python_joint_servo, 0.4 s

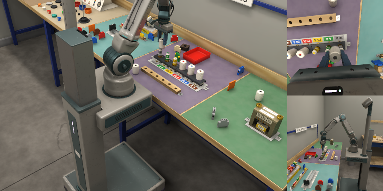R joints 9 26 36 113 -21 47 -142, 488 157 154, 1 1 -100, 0 100 1, 36. Torso joints 531. Base. Camera -608 -948 968, 52 59 -62, 77 -64 3
arm.servo_j([0.161, 0.462, 0.632, 1.965, -0.358, 0.818, -2.475])
arm.gripper.move(0.036)
torso.move(0.531)
base.move(0.000, 0.000, 0.000)

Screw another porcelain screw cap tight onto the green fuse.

arm.servo_j([0.362, 0.551, 0.800, 1.953, -0.514, 0.844, -2.919])
arm.gripper.move(0.026)
torso.move(0.530)
